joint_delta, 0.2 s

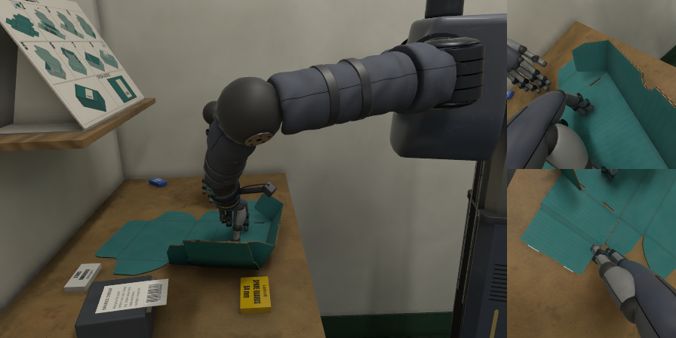R joints 66 17 -68 59 61 -91 -56, 608 -179 73, 4 -64 -77, -4 76 -64, 28, tips 56 104 74, 27 144 97, 4 150 106, -17 145 97, -40 123 85. L joints 86 37 -124 95 117 -20 -49, 481 91 16, 2 -2 -100, -16 99 -2, 91, tips 13 7 124, 23 -99 125, 7 -99 125, -10 -40 66, -21 -39 60. Torso joints 725. Base. Camera 174 928 487, 29 -91 -31, -96 -29 -4

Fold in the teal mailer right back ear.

R501494499487500503494500i500500500m500503496r500500500l500500500 L471503514481511495474485t504492502i500500500m498501501r500500500l500500500 T499 B500500500
